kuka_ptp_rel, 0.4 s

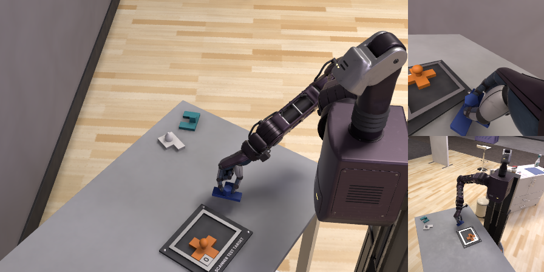R joints -31 66 -13 125 21 -23 68, 330 -218 72, 7 47 -88, 100 -4 6, 10, tips 14 23 105, 14 53 105, 5 38 53, -8 36 47, -18 35 43. Torso joints 796. Base. Camera 280 820 1282, 8 -72 -69, -99 -10 -1

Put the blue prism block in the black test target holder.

PTP_REL {A1 27.17, A2 7.03, A3 -29.07, A4 -2.87, A5 18.08, A6 6.96, A7 -20.05}
GRIP(0.0)
